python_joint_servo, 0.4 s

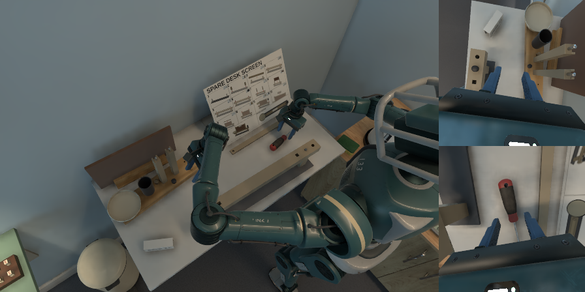R joints 52 25 -64 83 -117 85 130, 483 -84 63, -3 19 -98, 98 17 1, 52. L joints 103 59 -110 102 -107 97 -53, 466 401 238, 4 46 -89, 100 -9 0, 45. Torso joints 484. Base. Camera 22 588 1220, 42 -29 -86, -56 -83 0
right.servo_j([0.902, 0.429, -1.122, 1.453, -2.040, 1.485, 2.263])
right.gripper.move(0.052)
left.servo_j([1.802, 1.031, -1.925, 1.783, -1.876, 1.686, -0.930])
left.gripper.move(0.045)
torso.move(0.484)
base.move(0.000, 0.000, 0.000)

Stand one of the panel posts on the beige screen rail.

right.servo_j([0.900, 0.428, -1.123, 1.448, -2.042, 1.480, 2.260])
left.servo_j([1.772, 0.763, -1.887, 1.258, -1.789, 1.660, -1.089])
torso.move(0.486)
